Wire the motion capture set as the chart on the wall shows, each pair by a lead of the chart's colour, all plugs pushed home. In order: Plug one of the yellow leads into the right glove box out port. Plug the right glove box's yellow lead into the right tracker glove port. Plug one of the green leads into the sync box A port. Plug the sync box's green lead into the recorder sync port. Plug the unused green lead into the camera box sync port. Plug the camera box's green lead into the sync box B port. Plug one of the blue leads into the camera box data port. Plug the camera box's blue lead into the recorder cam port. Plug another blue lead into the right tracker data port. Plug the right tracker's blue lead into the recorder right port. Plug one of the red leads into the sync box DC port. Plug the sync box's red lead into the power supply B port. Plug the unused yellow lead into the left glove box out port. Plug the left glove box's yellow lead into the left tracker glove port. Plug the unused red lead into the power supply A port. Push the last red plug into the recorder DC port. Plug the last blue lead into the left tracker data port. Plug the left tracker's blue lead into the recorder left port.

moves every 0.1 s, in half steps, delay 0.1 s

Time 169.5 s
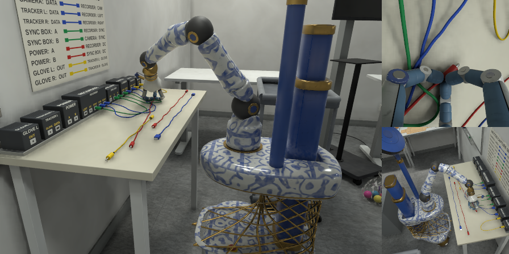C520 R455587584500583556588473540005t500488633i508504630m491506633e509504497

hold
hold
hold
R500502500
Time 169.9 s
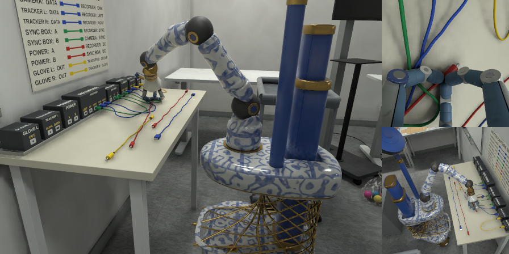C520 R455587584500583556588473540004t500488632i507504629m491506633e509504497

R500494500
R501486502
R501476502t500504498i498499500m505496496
R500470500t500505497i498499499
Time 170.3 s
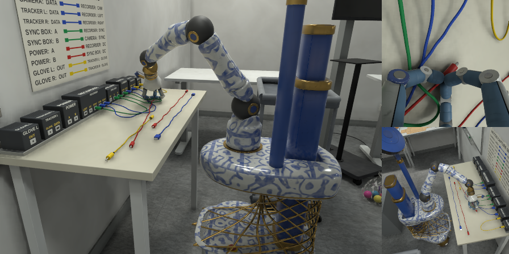C520 R455585585500583556588473540002t500489632i506503629m492506633e510503497

R500464500i497499499m506495495
R500470500t500505497
R500484500
hold
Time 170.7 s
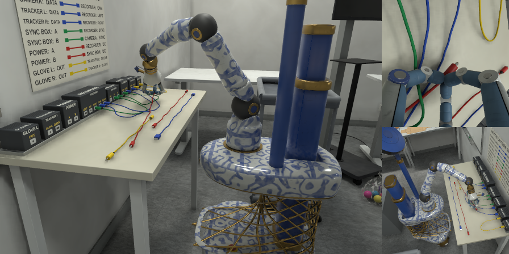C520 R455579584500583556588473540002t500490632i505503630m492506633e512501497

hold
hold
R496492493500492500500
R490484485502484499500
R483474477503474501500
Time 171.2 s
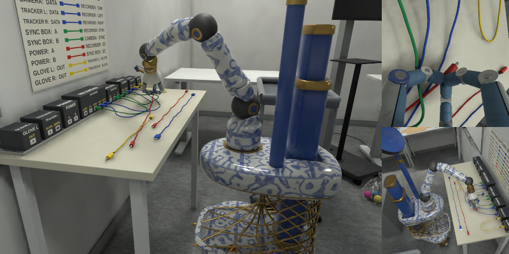C520 R455578584499583556587473542002t500490632i505503630m492506633e513501497

R478472473503466501500
R479474470503462501500i497498498m507495494
R476480470503462501500
R476488470503462501500t500506497i496498498m508494494
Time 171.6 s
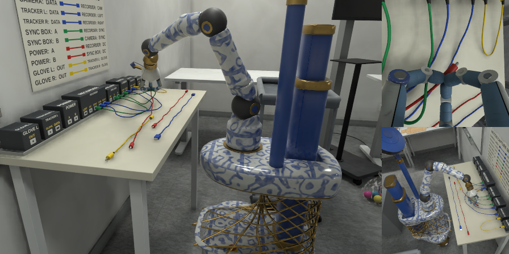C520 R450573579486582556575472559002t500490632i505503630m492506633e522496498

R478492469503462501500t500507496i495497497m509494493
R479494470503462501500m509493493
R478494469502462504500t500507495i494497496m510493492
R478498469502462504500
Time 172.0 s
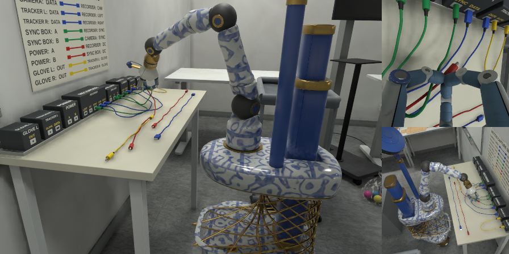C520 R445571572471580552557471577001t500490633i505503630m492506633e530493501

R481500469502462504500
R479502470501462502500
R478502469501462502500
R478504469502462504500
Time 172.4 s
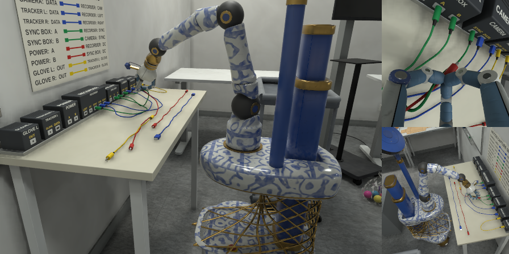C520 R440571565456579543534470589001t500490633i505503630m492506633e536491505

R478506469502460504500
R476510470500460504500
R474514469500462504500
R472522470500462504500
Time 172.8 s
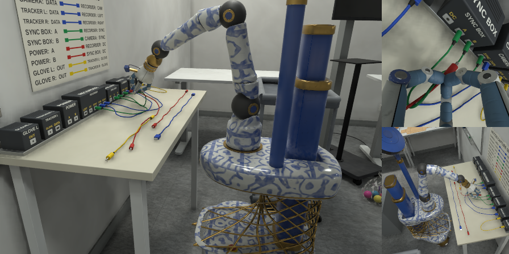C520 R434573558443577529506469595001t500490633i505503630m492506633e538491509

R470528471501462502500
R476526477501470502500
R483520482499480503500
R491510491499488503500t500506496i496497497m508493493
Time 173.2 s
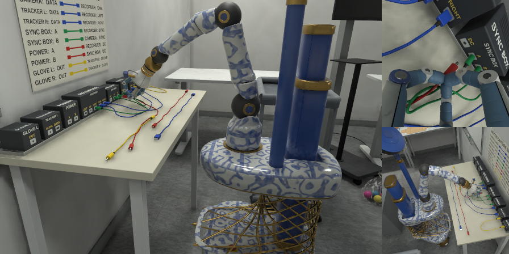C520 R429578552437576516485468594001t500490633i505503630m492506633e534492512

R496504497i497498498m507494494
hold
hold
R489502504
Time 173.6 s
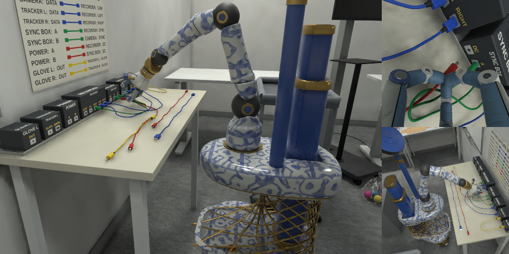C520 R428579551436576514482468593001t500490633i505503630m492506633e533492512

R474504507501502502500
R466506509
R466504509
R471504509499502503500
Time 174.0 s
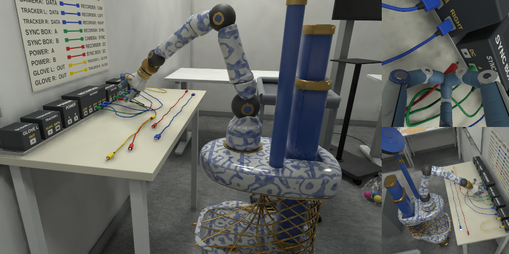C520 R424580553436575514483468593001t500490633i505503630m492506633e529493513

R477504508
R483504507501500502500
R487504505
R489502504
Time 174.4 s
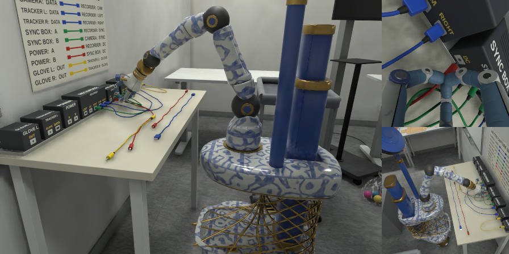C520 R419581554435575515484468593001t500490633i505503630m492506633e524495514

R491504505
R493504504
R493500504
R492498502500500504500i496498497m508494493
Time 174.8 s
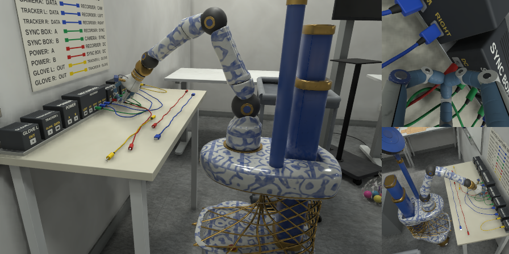C520 R417582555435575515484467593001t500490633i505503630m492506633e522496514

R491498500501500506500t500507496i495497497m509493493
R489498501501500506500t500507495i494497496m510493492
R487500501
R486500503500500504500
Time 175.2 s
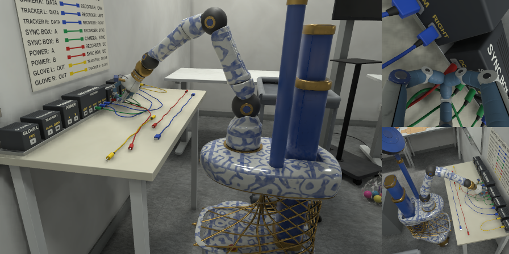C520 R416581555433573515485467593001t500490633i505503630m492506633e523496515

R483500502
R484500504
R485500501
hold
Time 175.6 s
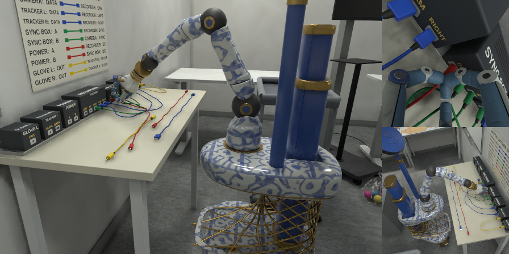C520 R414581555432572515486466593001t500490633i505502630m492505633e522496516

R488500502
R492500502
R498500501
R504500498
R508500498
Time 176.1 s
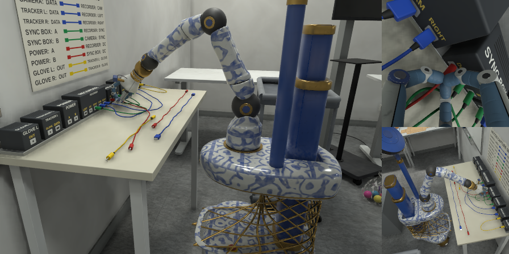C520 R414581555432571515486466593001t500489633i505502630m491505633e522496516

R508500498t500507496i496498497m509494493
Ri496498498m508494494
Ri495497497m508493493
Rt500507495i494497496m509493492
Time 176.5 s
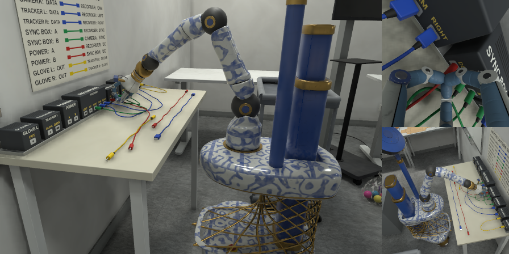C520 R415581555432571515486466593001t500491633i505503631m493506634e523496516

hold
Rt500501497i499500498m503496494
Rt500490499i510506501m492503498
Rt500484501i517510502m484507499
Rt500482501i518510503m483509501
Rm483509501
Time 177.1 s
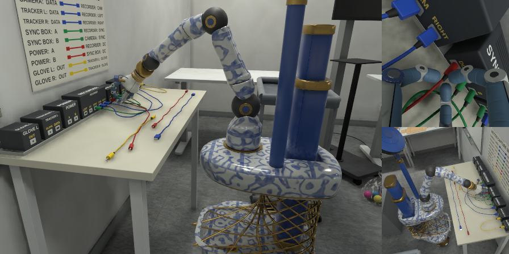C520 R416581555432571515486466593021t500480633i515509632m485509631e523495516

Rm487507501
Rt500499500i503502500m490505501
hold
hold
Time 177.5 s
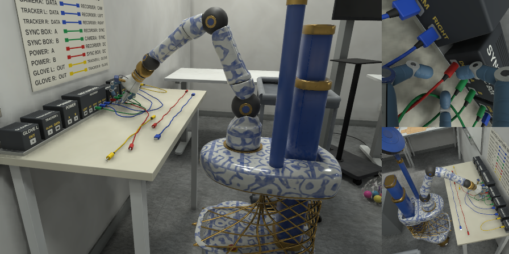C520 R416581555432571515486466593042t500472633i523513632m472516632e523495516

Ri503502501m498501501
Rm499501501
Rm500500502
R501496502i503502501m501500501
R504492500m502500501
R512478498m502500501
R524466494500498500500i500501501m503500501
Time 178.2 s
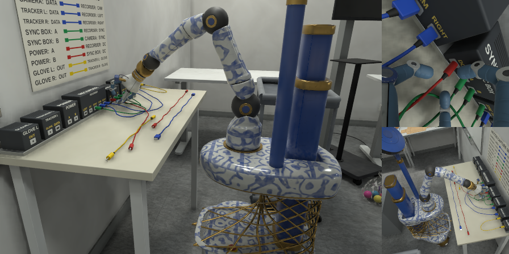C520 R416580555432571516486466593043t500472633i525514633m472515633e524495516

R538460486500486500500i499500500m502499500
R547464477501472497500m502499499
R544474455501464497500i499499499
R537484434500460496500m501499499
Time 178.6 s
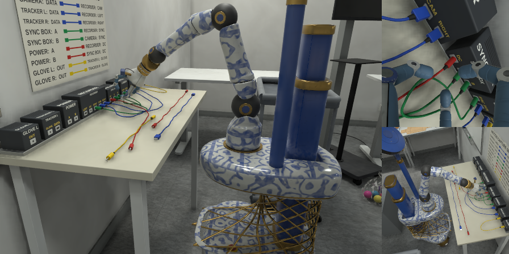C520 R423573552431571509477466591042t500472633i525515633m475515633e533492515

R530492422500458496500
R528496418500458496500
R528500414499458494500
R525500413499460494500
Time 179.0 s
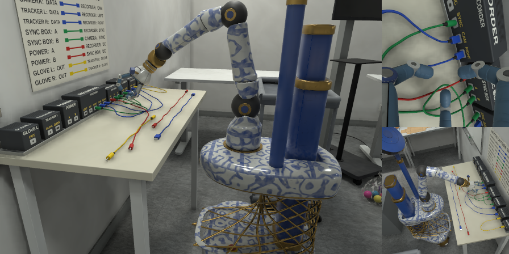C520 R430571537432573490452466581041t500472633i525514632m476514632e541490514

R525500413500460496500
R524500411502458495500
R523502412502458495500
R522502411502458495500
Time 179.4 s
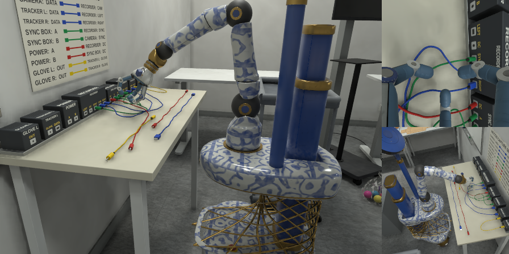C520 R436571519440575473430467564040t500472633i525514632m476514632e544489512

R524502411502458495500
R523502410502458495500
R522502411503458496500
R523502412503460496500
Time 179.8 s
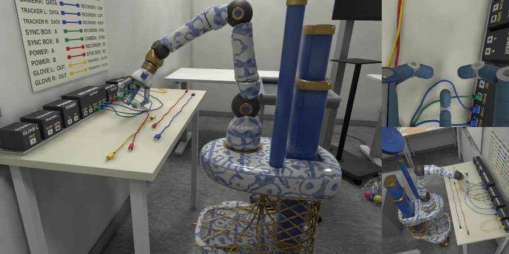C520 R441572499453578458414469540040t500472633i525514632m476514632e544489511

R523504412503460496500
R524504411503460496500
R524504414503460496500
R523504412504460498500
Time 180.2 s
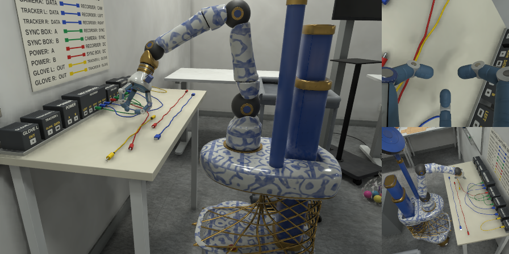C520 R446572481468580449405471512040t500472633i525514632m476514632e542490509

R523508412504458498500
R524508414502460499500
R523514417502462499500
R522520420504462498500
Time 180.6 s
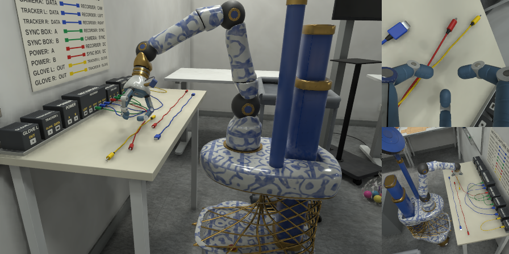C520 R452574462485582444405472484040t500472633i525514632m476514632e536491507

R517522436504470498500
R513520454502478499500
R510512476500488500500
hold
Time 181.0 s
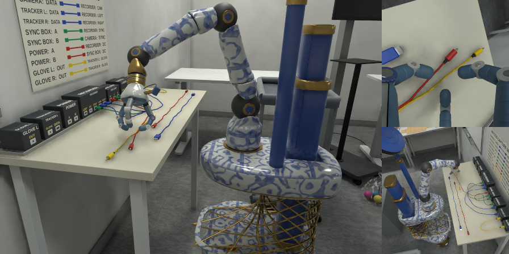C520 R457579447499583445412473461040t500472633i525514632m476514632e529493504

hold
R500500500
Rt500503499i498499500m502499500
R500502491500496500500t500508499i493496500m507496500
R499502482500494500500t500512500i490494500m510494500
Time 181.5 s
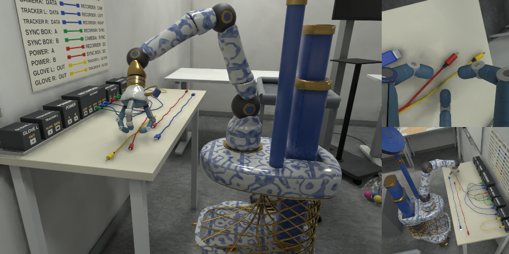C520 R457579447499583444412473461038t500473633i524514632m476514632e528493504

R499502478500492500500t500504500i495497500m505497500
R501502477498492501500t500500499i497498498m503499498
R499504478498492501500t500498500i498499500m502499500
R498506480500492500500t500502500i496498500m503498500
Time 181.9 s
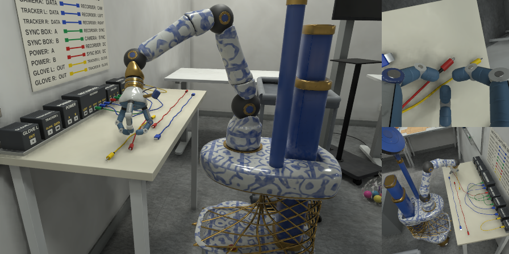C520 R457579442502583444414473456023t500480632i517510632m483510632e526494503

R499518487t500503501i497498501m503498501
R500528496t500505500
R500530500t500502499i497498498m503498498
R500526500t500501500i499500500m501500500
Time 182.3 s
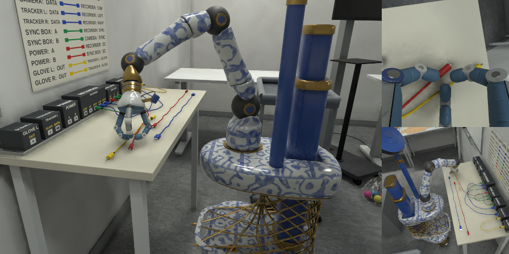C520 R457583440504583444416473453017t500482633i514508632m486508633e523495502

R500516500t500501499i498499499m502499499
R500508500t500503499i496498498m504498498
R500504500t500501501i501500501m499500501
Rt500500501
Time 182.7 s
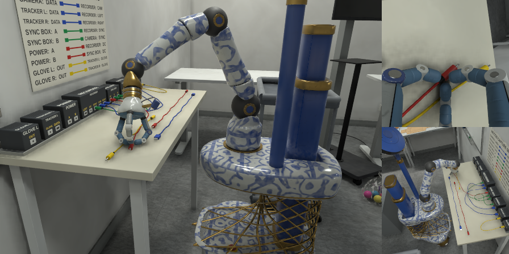C520 R457587440504583444416473453012t500485632i512507631m489507631e521496502

Rm496501503
Rm496501502
Rt500503500i498499500m500499502
R500504500t500505500i496498500m503498501
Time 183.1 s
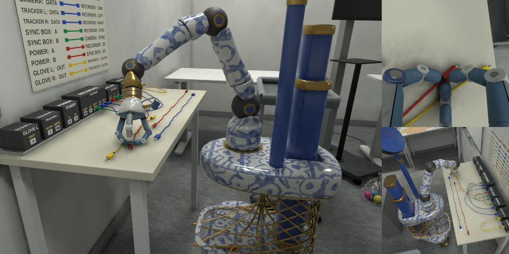C520 R457587440504583444416473453013t500485633i513507633m488507632e522496502

Rt500505500i495498500
R500504500t500505500i495498500m504497500
R502506499t500499500i500500499m502498500
Rt500503498i496497497m504497497
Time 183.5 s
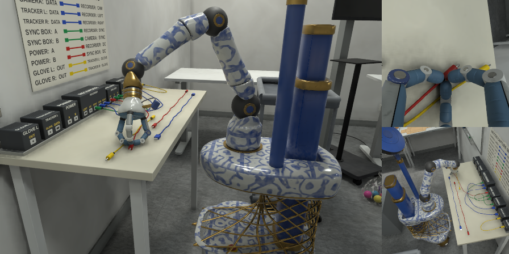C520 R457587440504583444416473454008t500489634i511507634m491506633e521496502

Rt500505497i494496496m505496496
R502506499
R502504499
R501498497
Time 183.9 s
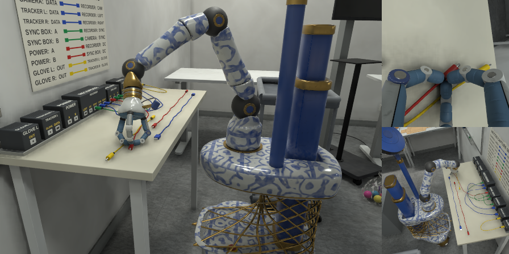C520 R457587440504583444416473454006t500489633i510506631m492507633e521496502

R501490497t500504497
R502482499t500505497i496498499m506495496
R500474500t500505496i496498498m506495495
R498466501i498499499
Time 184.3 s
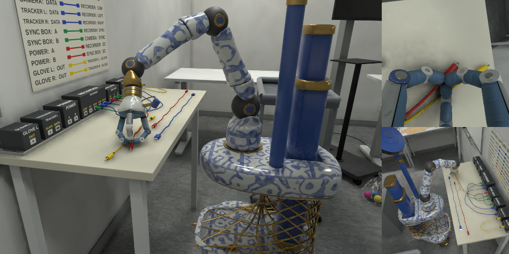C520 R457585440504583444416473453002t500490633i506503630m492506633e522496502

R500464500t500505496i497498498m507494494
R500476500m507494495
R500490500t500505497
hold
